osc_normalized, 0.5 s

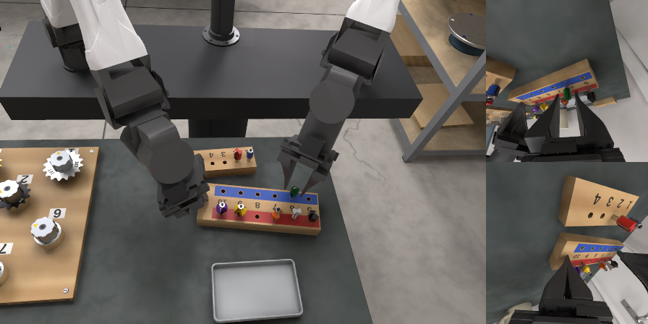R 365 -52 25, 26 49 -84, -19 87 45, 0. L 367 110 46, 51 -33 -79, 54 84 1, 28. Camera 684 -69 577, -57 14 -81, 9 99 10

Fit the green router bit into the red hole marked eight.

[0.000, 0.000, 0.000, 0.000, 0.000, 0.000, 1.00, 0.000, -0.001, -0.026, 0.000, 0.000, 0.000, 0.35]
